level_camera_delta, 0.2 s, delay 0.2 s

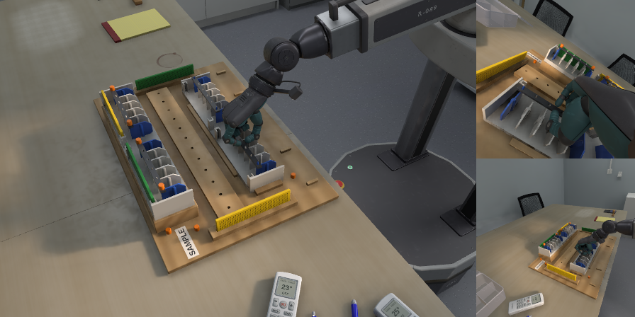R 3 708 713, 2 99 -16, -88 -6 -46, 0, tips 18 35 103, 18 60 105, 7 32 73, -8 29 66, -17 31 58. Base. Camera 774, -1 73 69, 100 1 0

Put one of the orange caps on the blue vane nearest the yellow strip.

R500500500500500500503t500495501i499504501m499502511r499500506l500502510 B500500500
